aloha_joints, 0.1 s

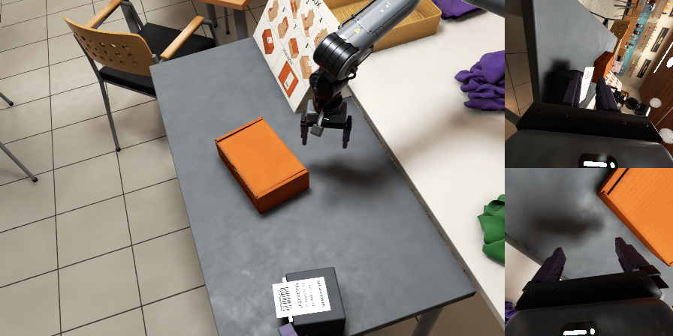R joints 104 31 -118 85 -69 12 -125, 564 -226 108, 3 0 -100, 100 -3 3, 93. L joints 35 52 -30 77 -55 24 -55, 607 293 110, 45 -80 -41, 20 -35 91, 29. Torso joints 334. Base. Camera 527 587 1052, 18 -59 -79, -98 -15 -11
[0.607, 0.916, -0.529, 1.340, -0.969, 0.416, -0.968, 0.31, 1.818, 0.540, -2.061, 1.478, -1.211, 0.214, -2.182, 0.99, 0.334, 0.000, 0.000, 0.000]

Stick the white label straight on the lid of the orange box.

[0.544, 0.856, -0.508, 1.244, -0.884, 0.567, -1.056, 0.31, 1.817, 0.540, -2.061, 1.478, -1.211, 0.214, -2.182, 0.99, 0.334, 0.000, 0.000, 0.000]
